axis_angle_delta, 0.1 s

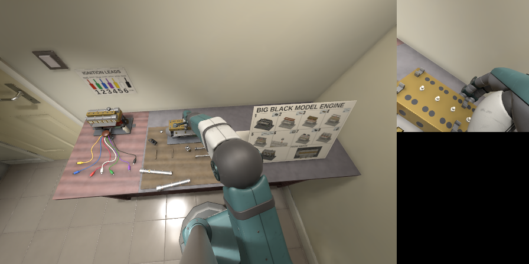R 40 692 1019, -19 7 -98, 26 96 2, 58, tips 15 9 124, 24 82 125, 7 82 125. Base. Head 71 60. Camera -37 232 1709, 17 47 -86, 94 -33 0

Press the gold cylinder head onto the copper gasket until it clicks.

position: 0.0 -0.1 -0.8; rotation: -0.96 -0.20 0.17 0.5; gripper: 4.3; thumb: 0.3 4.3 -1.1; index: -0.2 -2.2 -0.4; middle: -0.1 -2.0 -0.5
base: 0.0 0.0 0.0
head: -0.2 0.0
